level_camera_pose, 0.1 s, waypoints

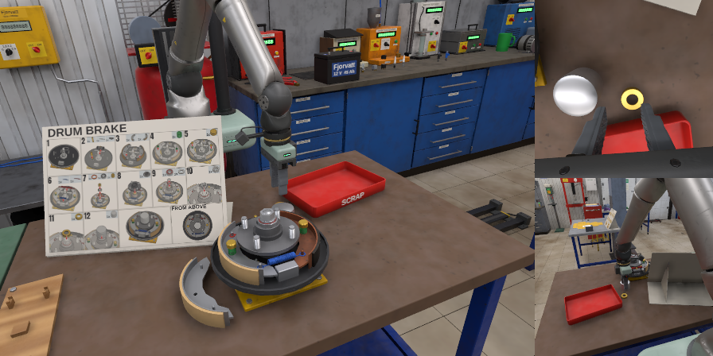R 7 412 781, 0 100 0, -38 0 93, 38. Camera 487, -3 44 90, 100 6 0
R502603445500600500462500593038

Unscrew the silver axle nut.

R500589433500600499466500594038
